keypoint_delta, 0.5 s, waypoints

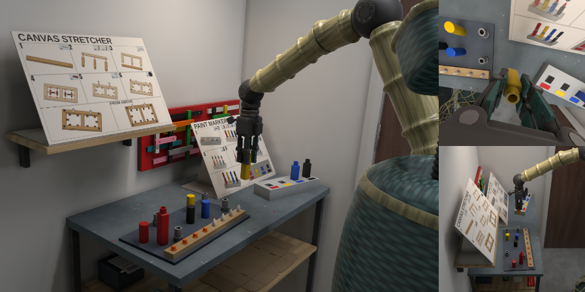R 117 389 1355, 0 100 -1, 70 0 72, 25. Base. Camera 1368, 1 25 97, 100 -5 0

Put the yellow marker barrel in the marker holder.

R645512640505500513499499490 B500500500
